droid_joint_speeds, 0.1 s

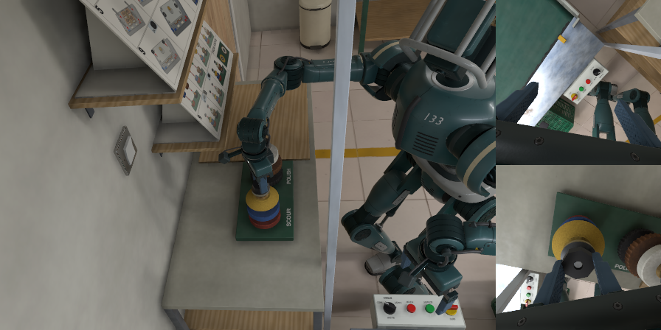R joints 98 19 -88 69 -84 97 51, 549 -91 995, 0 0 -100, 0 -100 0, 40. L joints -14 109 24 120 110 -89 36, 349 360 1012, 0 0 -100, 0 -100 0, 110. Torso joints 346. Base. Camera 768 636 1906, -17 -65 -74, -92 38 -12

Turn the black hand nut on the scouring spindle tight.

[0.00, -0.01, 0.00, -0.01, 0.00, 0.01, 0.01, 0.47, 0.00, 0.00, 0.00, 0.00, 0.00, 0.00, 0.00, 0.00, 0.000, 0.000, 0.000, 0.00]
